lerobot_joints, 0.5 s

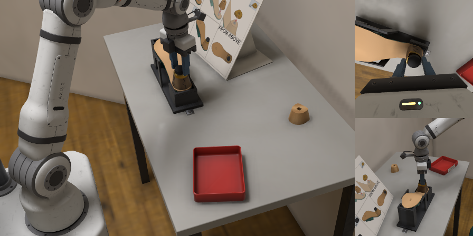R joints -34 24 96 0 59 -169, 506 297 128, 0 0 -100, 39 -92 0, 43. Torso joints 407. Camera 196 -874 957, 18 74 -65, 95 -30 -9
{"j1.pos": -33.5, "j2.pos": 24.1, "j3.pos": 96.5, "j4.pos": 0.3, "j5.pos": 59.4, "j6.pos": -169.3, "grip.pos": 39, "t1.pos": 407.1}

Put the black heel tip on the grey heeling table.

{"j1.pos": -33.6, "j2.pos": 24.0, "j3.pos": 96.6, "j4.pos": 0.3, "j5.pos": 59.3, "j6.pos": -125.3, "grip.pos": 39, "t1.pos": 407.1}
